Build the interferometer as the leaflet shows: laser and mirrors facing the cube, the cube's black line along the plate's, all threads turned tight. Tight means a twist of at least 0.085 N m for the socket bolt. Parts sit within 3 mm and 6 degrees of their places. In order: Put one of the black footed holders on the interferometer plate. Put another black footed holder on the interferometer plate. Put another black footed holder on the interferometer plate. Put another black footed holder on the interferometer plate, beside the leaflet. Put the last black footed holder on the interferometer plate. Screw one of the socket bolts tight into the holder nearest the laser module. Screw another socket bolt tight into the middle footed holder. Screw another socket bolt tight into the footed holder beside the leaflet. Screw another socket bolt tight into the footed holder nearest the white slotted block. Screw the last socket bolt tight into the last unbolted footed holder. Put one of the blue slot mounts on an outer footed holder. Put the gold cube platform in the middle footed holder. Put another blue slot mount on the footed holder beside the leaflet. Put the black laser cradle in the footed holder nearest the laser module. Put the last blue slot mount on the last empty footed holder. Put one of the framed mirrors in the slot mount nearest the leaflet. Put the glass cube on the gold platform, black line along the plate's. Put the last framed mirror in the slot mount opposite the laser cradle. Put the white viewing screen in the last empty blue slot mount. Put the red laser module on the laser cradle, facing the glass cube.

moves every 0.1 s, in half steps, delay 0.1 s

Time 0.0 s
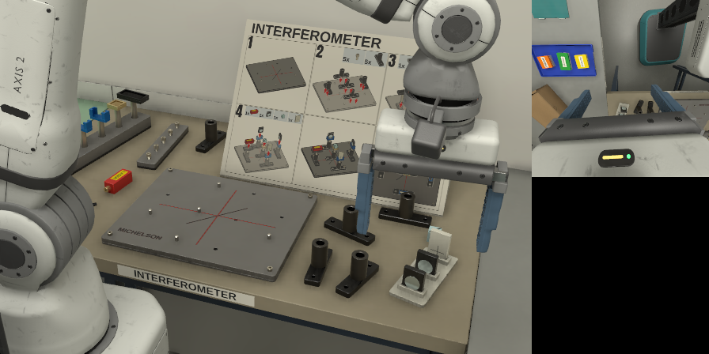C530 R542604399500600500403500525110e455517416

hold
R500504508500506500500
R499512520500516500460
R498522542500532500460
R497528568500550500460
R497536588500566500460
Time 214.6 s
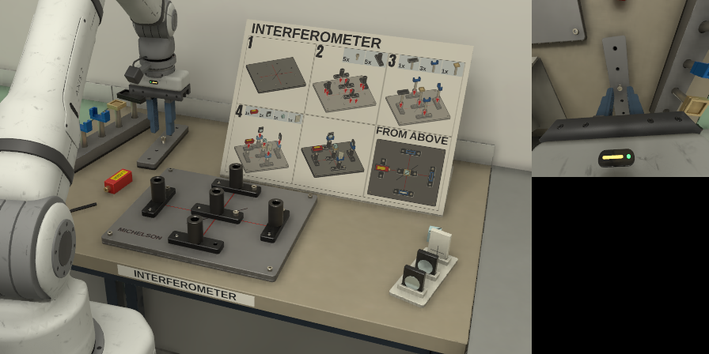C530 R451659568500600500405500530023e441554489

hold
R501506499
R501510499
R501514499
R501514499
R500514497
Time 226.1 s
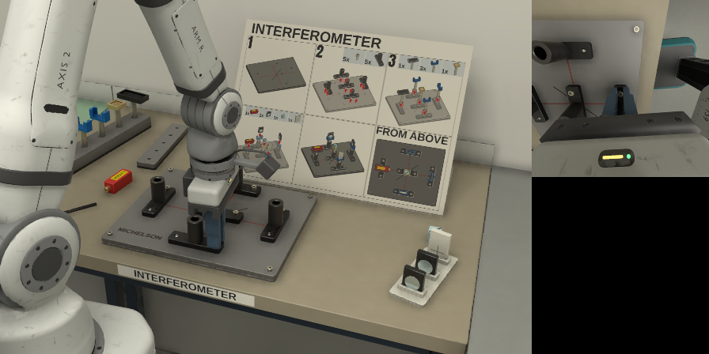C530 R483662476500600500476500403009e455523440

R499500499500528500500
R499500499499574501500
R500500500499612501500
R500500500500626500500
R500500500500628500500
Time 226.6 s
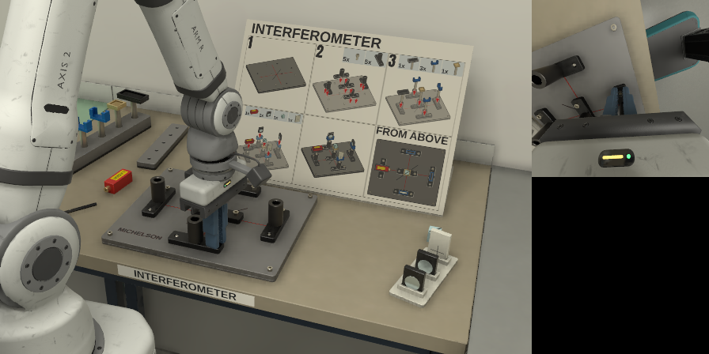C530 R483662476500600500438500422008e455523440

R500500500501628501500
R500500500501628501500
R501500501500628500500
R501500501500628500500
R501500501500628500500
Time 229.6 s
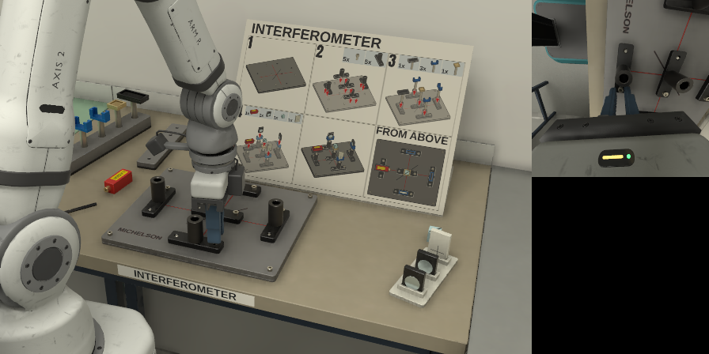C530 R483659476500600500501500600013e453521438

R500500500500372500500
R500498500499372499500
R500498500500372500500
R500500500500372500500
R500500500500372500500
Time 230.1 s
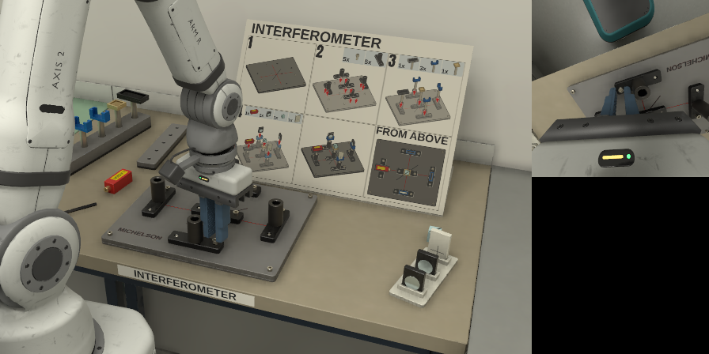C530 R483659476500600500411500545013e453521438

R500500500499372499500
R500500500500372500500
R500500500500372500500
R500506500500372500500
R500518500501370499500
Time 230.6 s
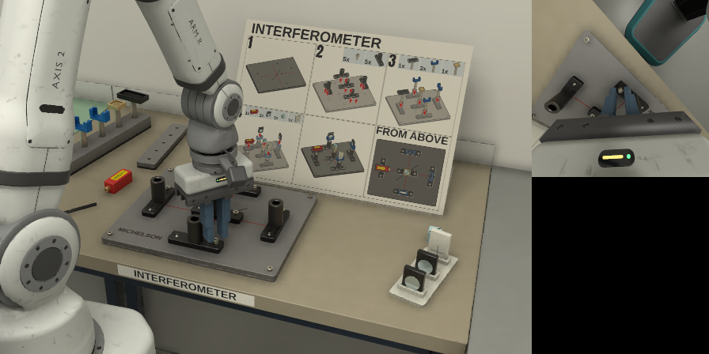C530 R483659476499600500420499440013e454522438

R500522500500386500500
R500512500500416500500
R500502500500448500487
hold
R500500500500494500500
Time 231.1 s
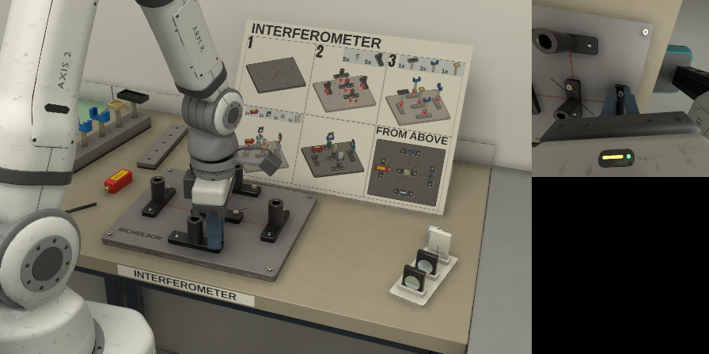C530 R483662476499600500492500400013e455523440

hold
R500500500500526500500
R500500500500570500500
R500500500500606500500
R500500500500618500500
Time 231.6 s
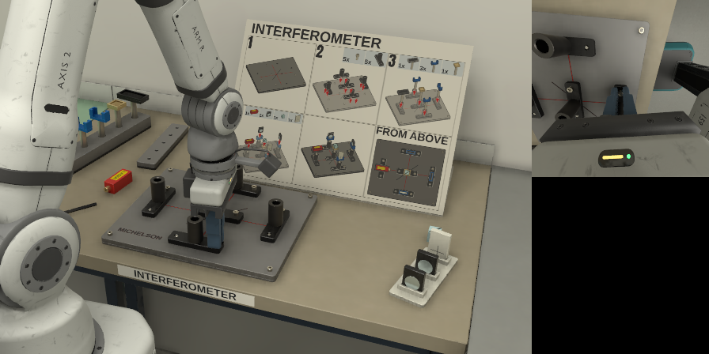C530 R483662476499600500475500403008e455523440

R500500500500620500500
R500500500500620500500
R500500500500620500500
R501500499500620500500
R501500499500622500500
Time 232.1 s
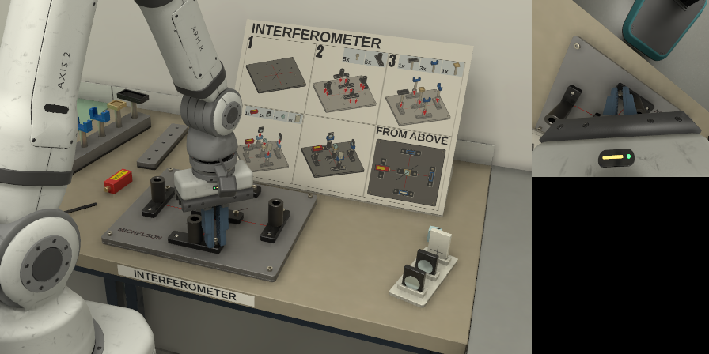C530 R483662476500600500404500472008e455523440

R501500499500622500500
R501500499500620500500
R501500499500620500500
R501500499500620500500
R501500499501620501500
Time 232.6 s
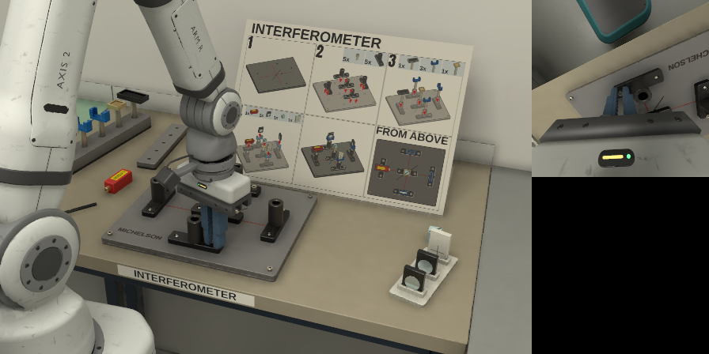C530 R483662476500600500428500570008e455523441

R501500499501620501500
R501500499500622500500
R501500499500622500500
R501500499500622500500
R501500499500620500500
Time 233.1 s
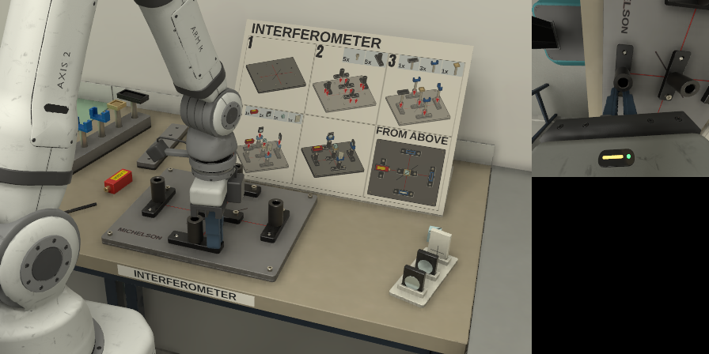C530 R483662477500600500525500597008e455523441

R501500499500620500500
R501500499500596500500
R501500499500552500500
hold
hold
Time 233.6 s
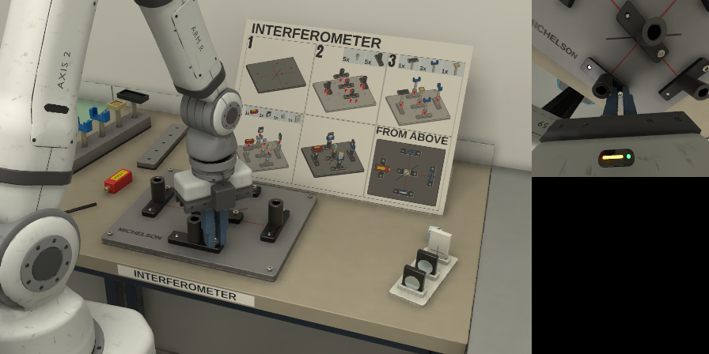C530 R483662477500600500589500546008e455523441

hold
R501500499500500500510
R501500499500500500505
hold
R501500499500498500500
R501494499500472500500
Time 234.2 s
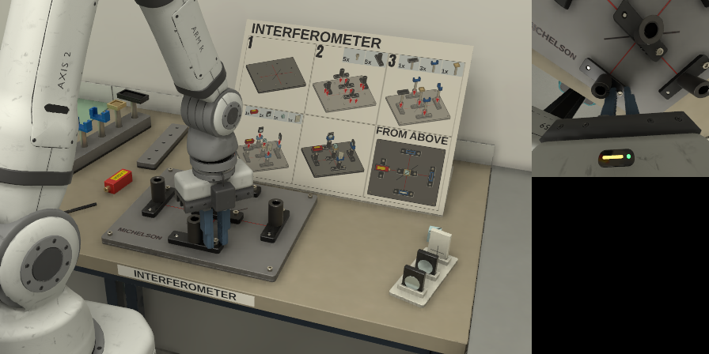C530 R483662476500600500590500545013e455523441

R500482500500426500500
R500478500500388500500
R499484499500374500500
R499496499499372499500
R500500500500372500500
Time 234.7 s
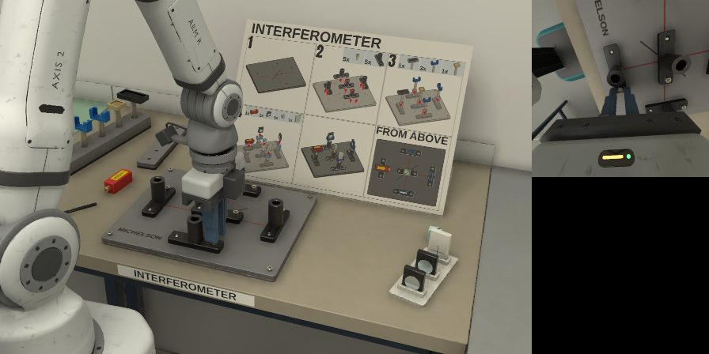C530 R483659476500600500534500594013e454522438

R500500500500372500500
R501500499500372500500
R500500500500370500500
R500500500500372500500
R500498500500372500500
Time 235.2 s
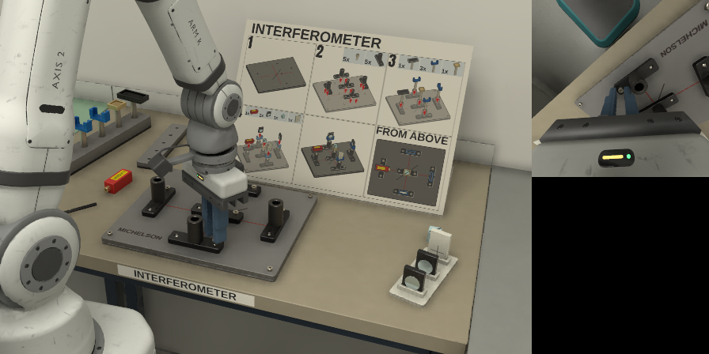C530 R483659476499600500430500572013e454522438

R500500500501372499500
R500500500501372499500
R500500500499372499500
R500500500499372499500
R500500500500372500500
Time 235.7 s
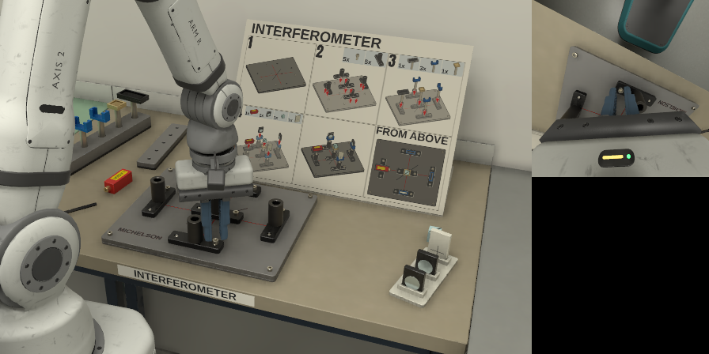C530 R483659476500600500405500469013e454521438

R500500500500372500500
R500500500500372500500
R500506500500372500500
R500518500500372500500
R500520500501388499500
